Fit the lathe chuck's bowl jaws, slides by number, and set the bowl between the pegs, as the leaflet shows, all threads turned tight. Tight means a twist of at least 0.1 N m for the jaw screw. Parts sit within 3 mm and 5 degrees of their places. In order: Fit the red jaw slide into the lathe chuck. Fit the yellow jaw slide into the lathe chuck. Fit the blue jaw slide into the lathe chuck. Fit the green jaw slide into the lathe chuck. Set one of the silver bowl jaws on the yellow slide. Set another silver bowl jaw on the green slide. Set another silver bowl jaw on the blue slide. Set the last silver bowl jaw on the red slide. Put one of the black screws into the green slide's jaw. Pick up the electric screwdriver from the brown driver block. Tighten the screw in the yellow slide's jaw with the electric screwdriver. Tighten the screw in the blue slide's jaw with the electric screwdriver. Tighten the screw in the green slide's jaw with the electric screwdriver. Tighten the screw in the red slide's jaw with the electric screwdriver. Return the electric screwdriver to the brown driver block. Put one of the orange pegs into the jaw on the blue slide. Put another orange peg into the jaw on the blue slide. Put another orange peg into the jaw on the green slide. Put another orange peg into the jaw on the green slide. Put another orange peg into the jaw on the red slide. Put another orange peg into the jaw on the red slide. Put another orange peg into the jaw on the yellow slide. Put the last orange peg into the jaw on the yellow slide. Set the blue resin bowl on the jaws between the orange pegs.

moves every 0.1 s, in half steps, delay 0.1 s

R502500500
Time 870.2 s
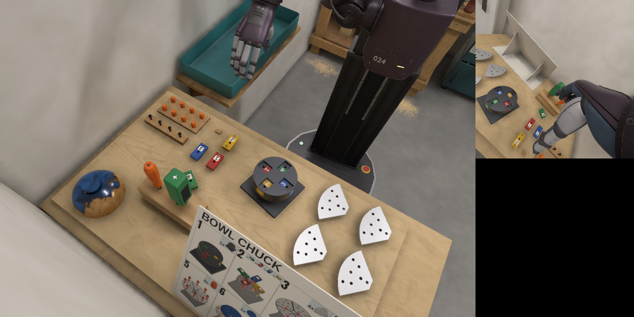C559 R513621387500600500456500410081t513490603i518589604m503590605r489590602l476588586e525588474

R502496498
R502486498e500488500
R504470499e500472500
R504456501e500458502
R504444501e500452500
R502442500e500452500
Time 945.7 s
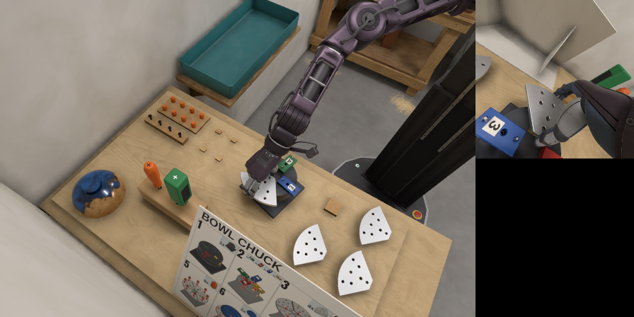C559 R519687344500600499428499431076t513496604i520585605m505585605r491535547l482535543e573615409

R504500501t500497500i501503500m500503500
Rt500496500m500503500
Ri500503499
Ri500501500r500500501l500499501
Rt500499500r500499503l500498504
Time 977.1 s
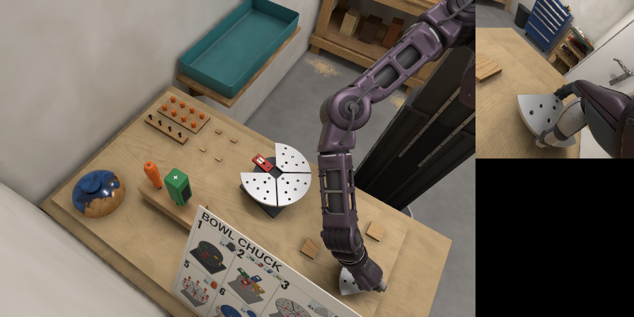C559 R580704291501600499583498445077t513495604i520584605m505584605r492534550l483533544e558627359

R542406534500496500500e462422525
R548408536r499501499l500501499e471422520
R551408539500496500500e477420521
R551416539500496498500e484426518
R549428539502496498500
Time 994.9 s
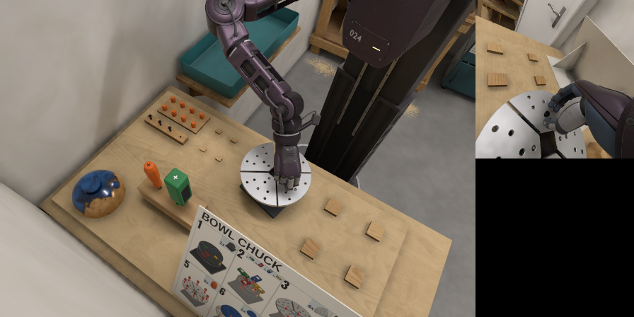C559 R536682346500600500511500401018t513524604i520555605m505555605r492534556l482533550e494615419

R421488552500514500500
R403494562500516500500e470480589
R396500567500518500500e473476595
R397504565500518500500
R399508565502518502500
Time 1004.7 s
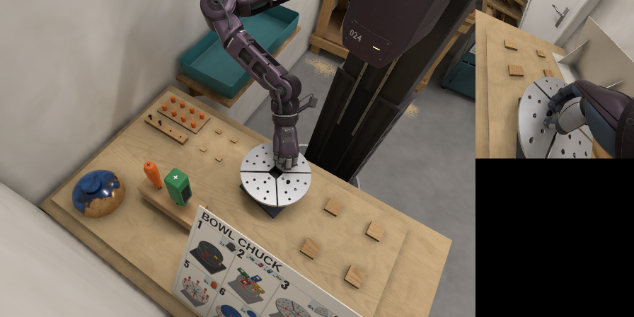C559 R537684361500600500510500401018t512524604i520554605m505555605r492534555l482533550e491621433

R498472502t500499500i500501500m500501500
R478470511500506500500
R453476522500514500500
R425486537500522500500e483474566
R407494544500526500500
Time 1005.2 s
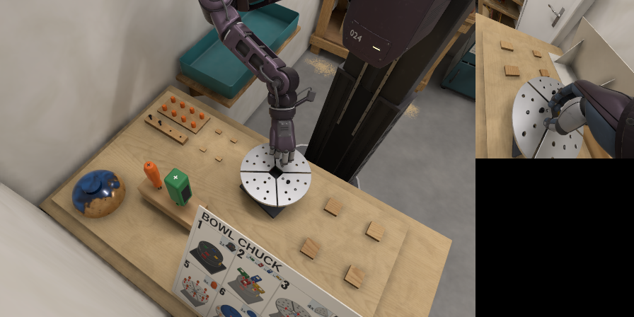C559 R533679363500600500506500400019t512524604i520555605m505556605r492534555l482533550e489618437

R397500549500530502500
R397502549500530502500
R397506549500530502500
R395508549500530500500
R397510549502530500500e506486565
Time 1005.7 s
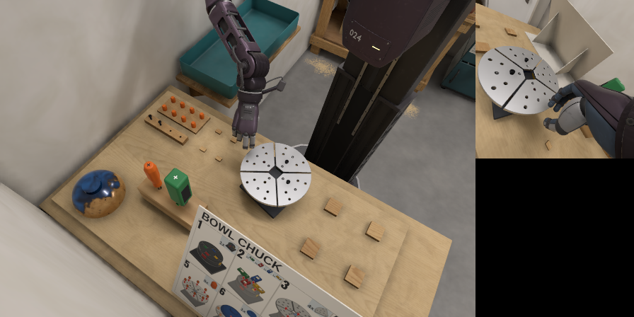C559 R511679374500600500485500401019t512524604i520555605m505556605r492534555l482533550e487614457

R397510549502530500500e507486555
R399512547500530500500e508490547
R397514547500530502500e508494543
R397516549500530502500e508496533
R397518549500530502500e507496527
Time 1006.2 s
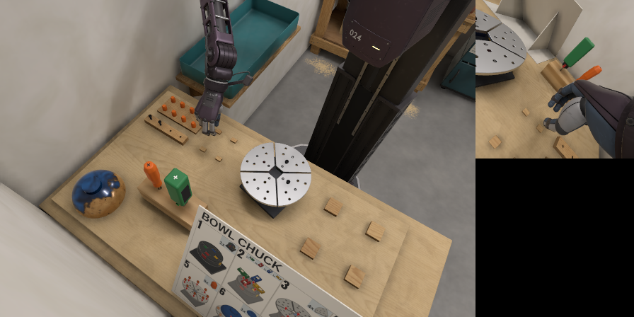C559 R486682386501600500461500408019t512524604i520555605m505556605r492534555l482533550e489611470

R397520547500530500500
R397522547500530500500
R399526547502528500500
R401530548502528502500
R405536544500528502500
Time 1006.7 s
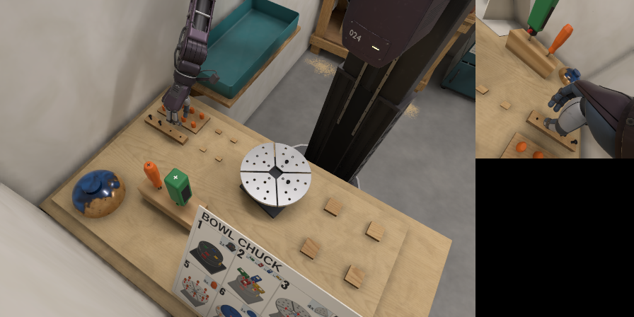C559 R458688399501600500438500422019t512524604i520555605m505556605r492534555l482533550e490612474

R416542539500526502500
R440540528500518502500
R468534516502510502500
R489520507
R498510502
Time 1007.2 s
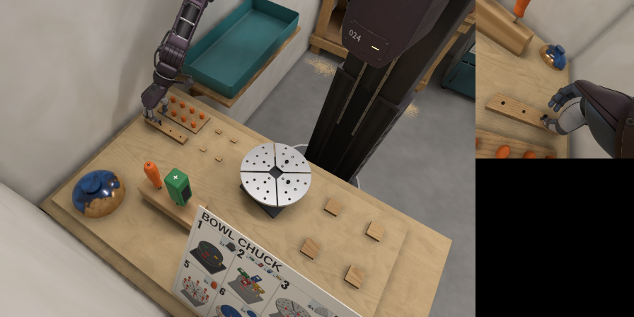C559 R440697408500600500425500433019t512524604i520555605m505556605r492534555l482533550e490616469

hold
hold
hold
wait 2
R502514500498502500500
R504530501e500512486
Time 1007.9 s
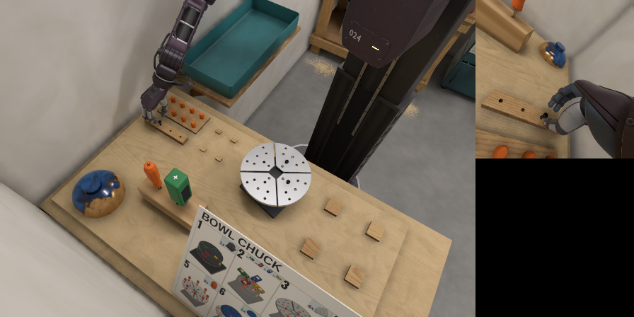C559 R440698408500600500425500434019t512524604i520555605m505556605r492534555l482533550e490617468

R504536501
R502528498t500504500i500496500m500495500
R502518500
Ri500496500m500495500
Rt500503500i499496500m500496500
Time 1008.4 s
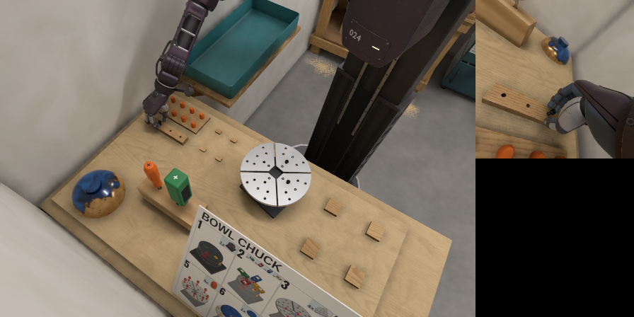C559 R440705408500600500424500434014t513526604i520552605m505552605r492534555l482533550e490620465

Rt500503500i500496500m500497500
Rt500502500i500499500m500499500
Rt500502499i500499499m500498499r500500499l500500499
Rt500501500i500499500m500499500r499500500l501500500
Rt500501500m500498500l500500499
Rm500499500r500500499l500500499
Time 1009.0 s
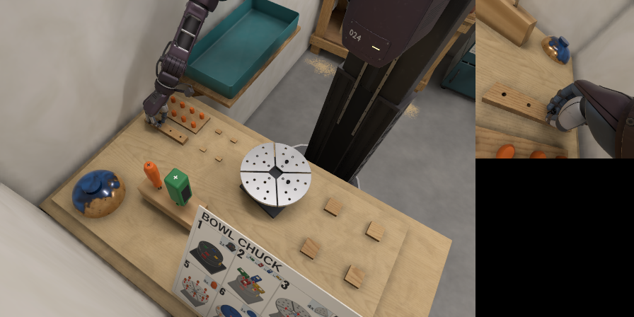C559 R440705408500600500424500434005t513530604i520548605m505547605r491534555l482533550e490620465

Rt500501500i499499500r500500498l500500498
Rm500501500r500500501l500500501
R504492499
R504478499
R506464497i501501500
R513458496500498500500
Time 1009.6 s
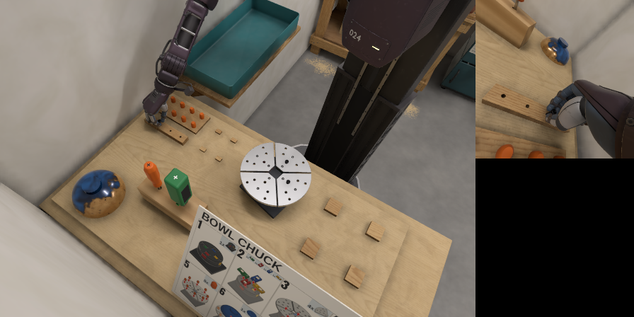C559 R440704408500600500424500435003t513531604i519547605m505547605r491534556l482533550e490620466

R530456484500496500500l501500500
R556450469500492500500
R582448456500488500500
R598450448500486500500
R604454445500484498500e499486506
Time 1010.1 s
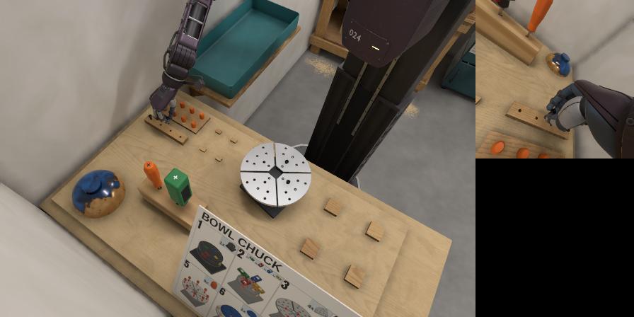C559 R451692402500600500428499430004t513531604i520548605m505548605r491534556l482533550e490615472

R607458441500484498500e495486491
R604460443500484500500
R607462441500484500500
R607464441500484500500
R607466441502484498500
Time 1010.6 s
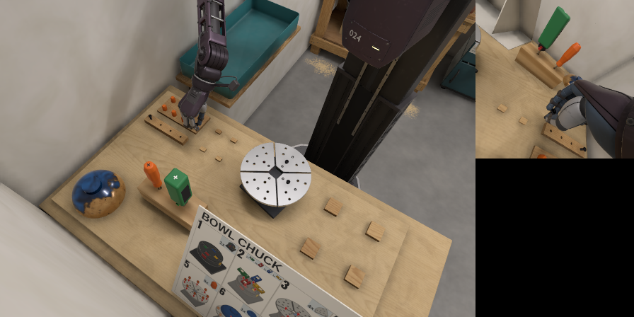C559 R476682388499600499438499422004t513531604i520548605m505548605r491534556l482533550e489613470

R608470442502482498500e491500444
R609470440500482498500e492500434
R611474440500484500500e493502427
R611478440500484500500e496506421
R608486442500484500500e503512412
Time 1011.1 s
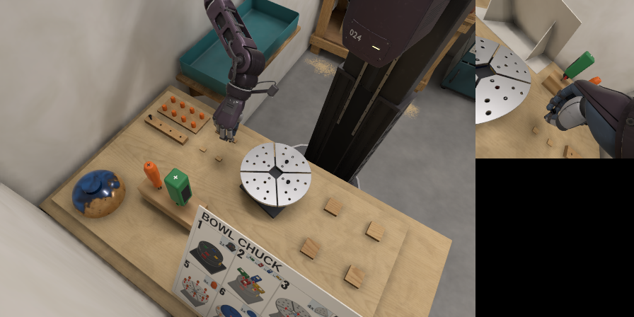C559 R501675374500600500449500414004t513531604i520548605m505548605r491534556l482533550e487613456

R606496443500484500500e510518409
R591508453500486500500e515522419
R561518468
R532520484500496498500
R515516494500498498500
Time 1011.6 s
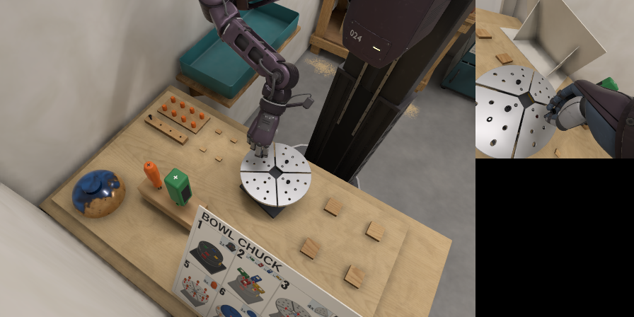C559 R521676362500600500458500409004t513531604i520548605m505548605r491534556l482533550e489617437

hold
hold
R502500498
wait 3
R504506501
R506512499
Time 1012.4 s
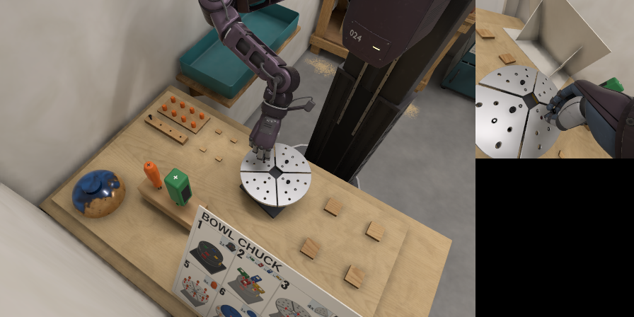C559 R522677362500600500459501409004t513531604i520548605m505548605r491534556l482533550e490619435

R506520499
R502522498
hold
hold
R502500500
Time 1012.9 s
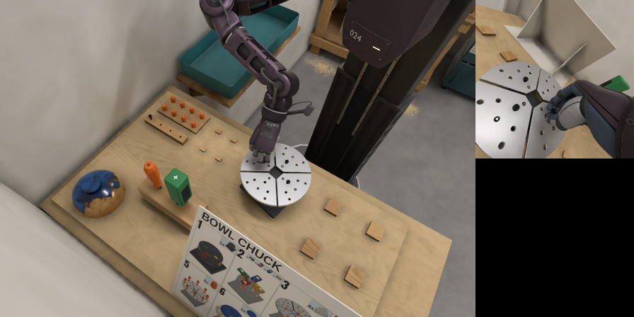C559 R522681362501600500459501409004t513531604i520548605m505548605r491534556l482533550e491622435

hold
hold
R500510498
R498520498t500493500i500506500m500507500
R498520498i500507500
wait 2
